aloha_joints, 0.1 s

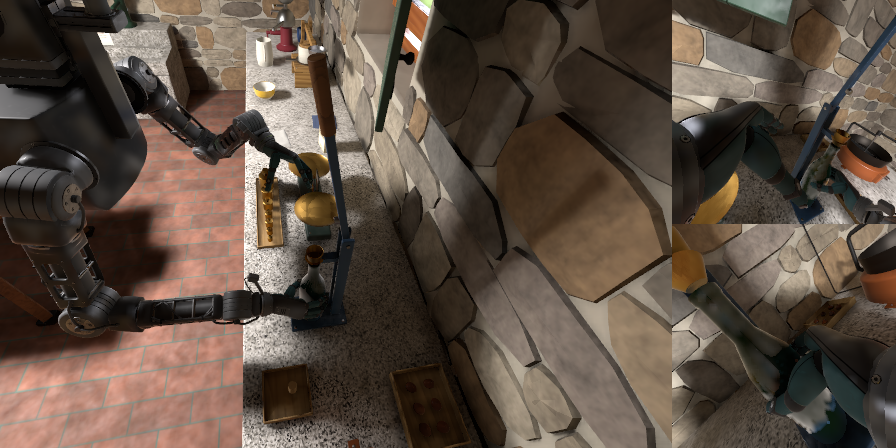R joints -9 16 3 105 37 -23 56, 575 -267 149, 63 70 -34, 74 -67 0, 67, tips 15 5 125, 20 87 126, 3 88 125, -13 88 122. L joints 23 13 -30 124 29 -67 60, 501 -46 360, 7 -79 -61, -99 2 -14, 96, tips 15 12 123, 21 -106 124, 4 -106 125, -13 -107 122. Torso joints 728. Base. Camera 538 -712 962, 11 65 -75, 99 -8 8
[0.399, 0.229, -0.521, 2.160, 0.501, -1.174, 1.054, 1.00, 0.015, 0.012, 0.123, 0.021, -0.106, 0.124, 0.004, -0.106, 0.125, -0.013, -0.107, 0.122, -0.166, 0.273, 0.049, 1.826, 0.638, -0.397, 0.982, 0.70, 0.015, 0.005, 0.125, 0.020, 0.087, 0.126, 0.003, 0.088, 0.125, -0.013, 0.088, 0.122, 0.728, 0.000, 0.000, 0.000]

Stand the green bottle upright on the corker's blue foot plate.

[0.398, 0.228, -0.521, 2.159, 0.500, -1.173, 1.054, 1.00, 0.015, 0.012, 0.123, 0.021, -0.106, 0.124, 0.004, -0.106, 0.125, -0.013, -0.107, 0.122, -0.168, 0.278, 0.051, 1.828, 0.643, -0.397, 0.984, 0.55, 0.018, 0.050, 0.116, 0.020, 0.062, 0.123, 0.004, 0.073, 0.123, -0.012, 0.081, 0.122, 0.729, 0.000, 0.000, 0.000]
